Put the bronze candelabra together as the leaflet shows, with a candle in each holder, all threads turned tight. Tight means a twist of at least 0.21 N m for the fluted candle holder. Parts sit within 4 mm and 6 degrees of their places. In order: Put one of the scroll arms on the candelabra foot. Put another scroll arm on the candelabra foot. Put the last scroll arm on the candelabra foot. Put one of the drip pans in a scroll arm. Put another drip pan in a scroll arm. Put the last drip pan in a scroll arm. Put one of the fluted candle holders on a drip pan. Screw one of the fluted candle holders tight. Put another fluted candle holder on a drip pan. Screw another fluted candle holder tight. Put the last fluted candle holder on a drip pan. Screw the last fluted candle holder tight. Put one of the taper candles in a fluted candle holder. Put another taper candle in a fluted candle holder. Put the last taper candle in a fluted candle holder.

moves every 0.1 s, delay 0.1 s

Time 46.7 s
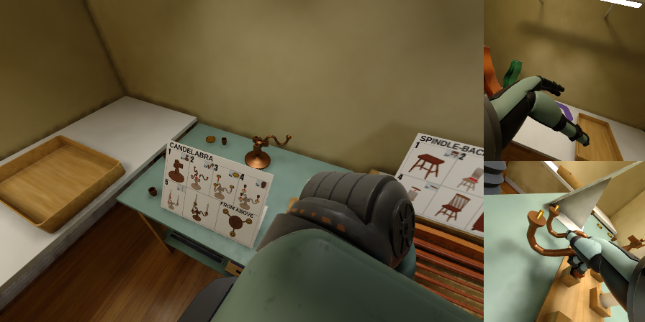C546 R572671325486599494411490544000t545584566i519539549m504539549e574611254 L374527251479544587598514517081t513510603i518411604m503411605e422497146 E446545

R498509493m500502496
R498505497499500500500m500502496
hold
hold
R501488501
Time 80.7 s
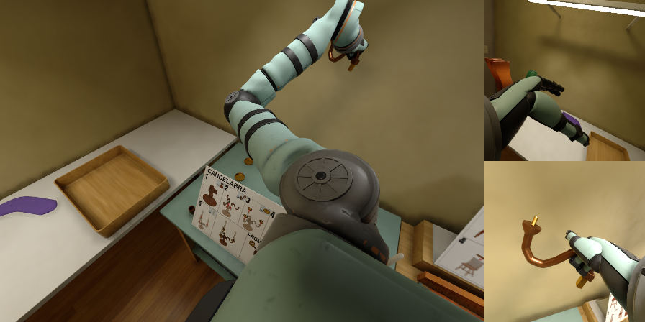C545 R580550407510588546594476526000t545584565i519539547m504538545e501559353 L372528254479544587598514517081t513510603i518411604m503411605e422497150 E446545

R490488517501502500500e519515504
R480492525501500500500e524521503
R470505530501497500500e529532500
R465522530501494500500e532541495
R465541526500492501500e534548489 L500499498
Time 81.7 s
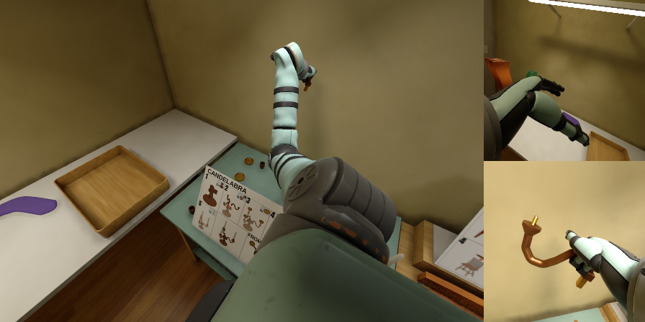C545 R556583427508588547590474534000t545584565i519539547m504538545e538601339 L372528254479544587598514517081t513510603i518411604m503411605e422497150 E446545

R506567482500501502500e548525463
R511563477500503502500e544518465
R514555475500504501500e538511468
R515545476500504501500e532506473
R513534479500504501500e524502479
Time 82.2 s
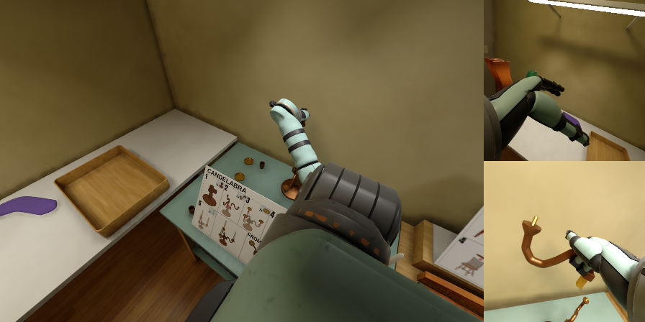C545 R561619417509588547592475529000t545584565i519539547m504538545e561609321 L371528254479544587598514517081t513510603i518411604m503411605e422497150 E446545

R509522484e515501486
R504509492499501500500e507500494
R501501497
hold
hold
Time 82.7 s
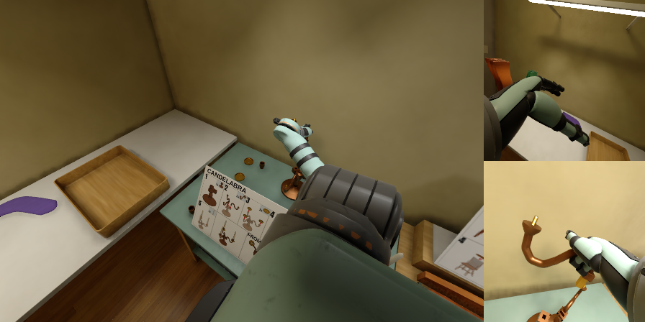C545 R565628412511588546593475526000t545584565i519539547m504538545e565610317 L371528254479544587598514517081t513510603i518411604m503411605e422497150 E446545

hold
hold
hold
R499497499
hold
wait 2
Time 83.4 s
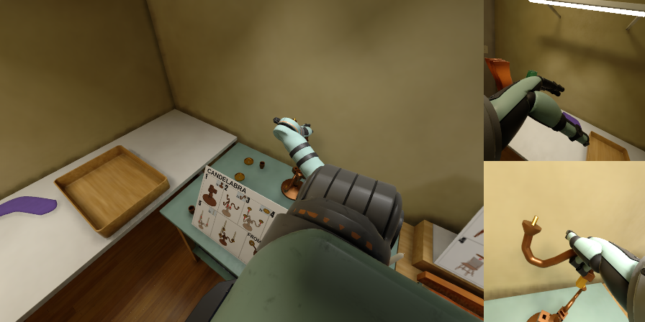C545 R564627412510588546593475526000t545584565i519539547m504538545e565610317 L371528254479544587598514517081t513510603i518411604m503411605e422497150 E446545

R501513501
R501531504
R502542506501500501500e498500502
R502549506e496500504
R502549505e492501506
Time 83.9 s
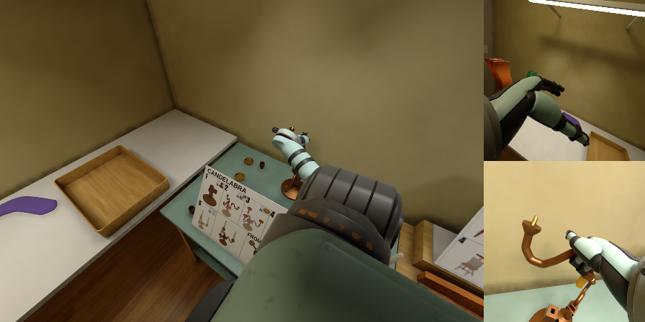C545 R565646415510588546593476526000t545584565i519539547m504538545e563610318 L371528254479544587598514517081t513510603i518411604m503411605e422497150 E446545

R501545504e490501508
R500537502e489500508
R500527500e491501507
R500513499e495500504
Re498501502
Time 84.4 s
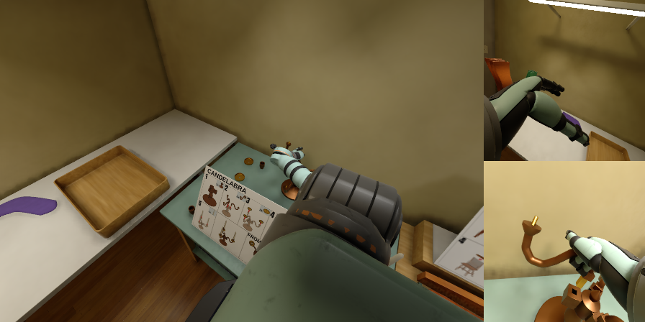C545 R566665416510588546593476526000t545584565i519539547m504538545e558610321 L371528254479544587598514517081t513510603i518411604m503411605e422497150 E446545

hold
hold
R500500499501502499500
R501502499503504497500
R500502498503504496500
R500501498502502497500
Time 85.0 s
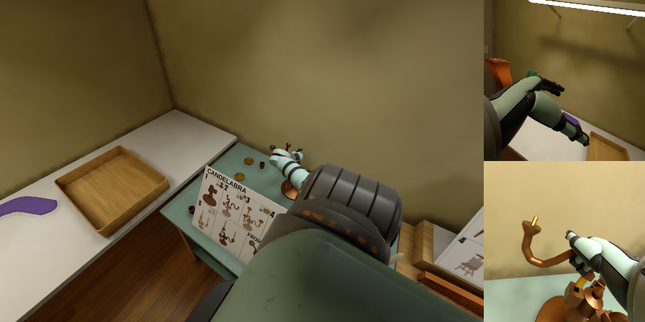C545 R566666416514587548594472522000t545584565i519539547m504538545e555611322 L371528254479544587598514517081t513510603i518411604m503411605e422497150 E446545

R500499499501501498500
R500498499
hold
hold
hold
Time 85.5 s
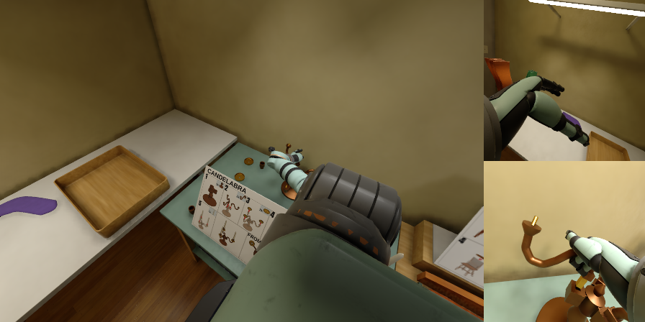C545 R566667416517586549593470520000t545584565i519539547m504538545e554611323 L371528254479544587598514517081t513510603i518411604m503411605e422497150 E446545

R500499499501500500500
R500501499501499500500
R500502498
R500501498
R500499499
R501498499
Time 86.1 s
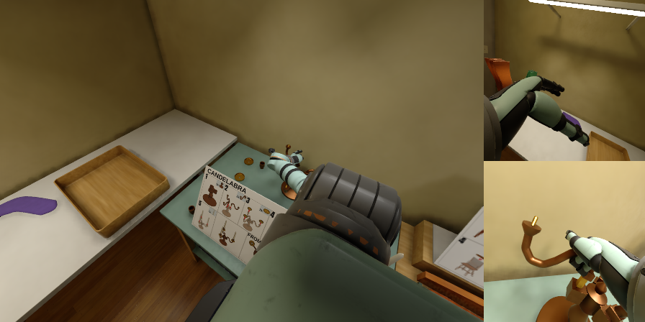C545 R566669416517585549593470521000t545584565i519539547m504538545e554611323 L371528254479544587598514517081t513510603i518411604m503411605e422497150 E446545

R502498499
R503498498
hold
R501498498
R501498497
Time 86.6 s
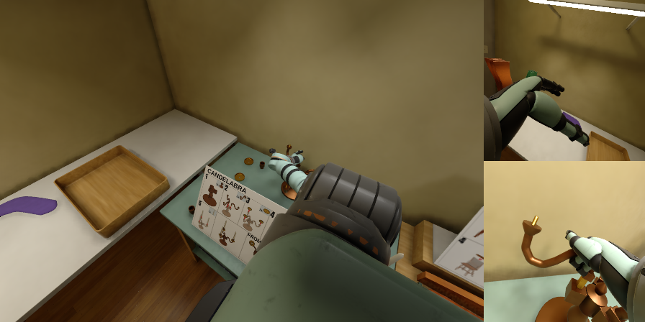C545 R567669416517585549593470521000t545584565i519539547m504538545e555611322 L371528254479544587598514517081t513510603i518411604m503411605e422497150 E446545

R501498497500500499500
R500499498500500496500
R499500499499500494500
R498501500498500494500
R498502499498500494500
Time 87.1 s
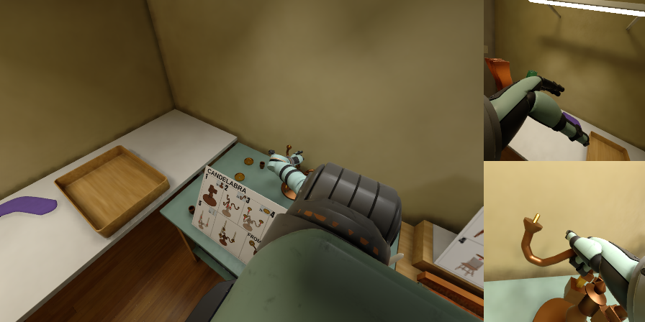C545 R567669416522585548591464521000t545584565i519539547m504538545e552611324 L371528254479544587598514517081t513510603i518411604m503411605e422497150 E446545

R498502499499500495500
R499503499500500497500
R499503499500500498500
R500504499499500499500
R500504499
